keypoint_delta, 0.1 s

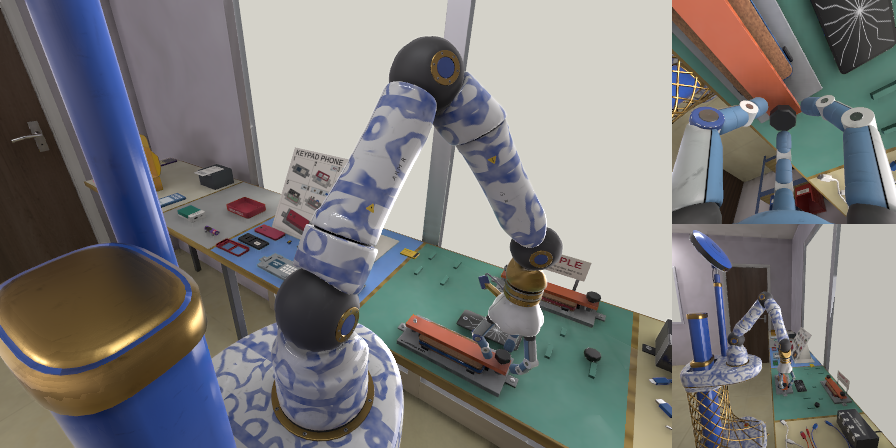R 316 563 477, 0 100 0, 98 0 -21, 40, tips 0 -28 146, 24 14 146, -25 14 146. Base. Camera 623, -1 48 88, 100 3 0

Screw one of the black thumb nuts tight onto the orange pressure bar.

R500500500495500470503500528t500500499i500500500m500500500
